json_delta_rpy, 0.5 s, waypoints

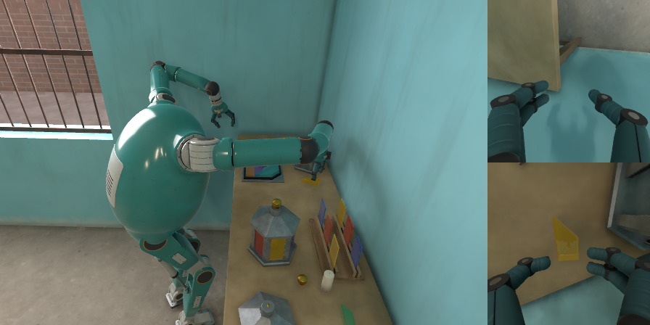R 609 -209 865, 1 0 -100, 82 57 1, 49, tips 0 -34 130, 12 32 131, -12 32 131. L 419 346 932, 34 9 -94, -83 51 -25, 60, tips 0 39 145, 12 -38 147, -12 -38 147. Base. Camera -240 -1026 1627, 42 74 -53, 87 -49 2

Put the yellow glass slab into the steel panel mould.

{"right": {"position": {"x": -1.0, "y": 2.3, "z": -27.1}, "rotation": {"roll": 0.0, "pitch": -0.1, "yaw": 0.0}, "grip": 0.35, "thumb": {"thumb_x": 0.0, "thumb_y": 2.0, "thumb_z": -1.0}, "index": {"index_x": 0.0, "index_y": -2.0, "index_z": 0.0}, "middle": {"middle_x": 0.0, "middle_y": -2.0, "middle_z": 0.0}}, "left": {"position": {"x": 0.2, "y": -0.2, "z": 0.1}, "thumb": {"thumb_x": 0.0, "thumb_y": 0.2, "thumb_z": 0.0}, "index": {"index_x": 0.0, "index_y": -0.4, "index_z": -0.2}, "middle": {"middle_x": 0.0, "middle_y": -0.4, "middle_z": -0.2}}, "base": {"forward": 0.0, "left": -0.1, "turn_left": 0.0}}
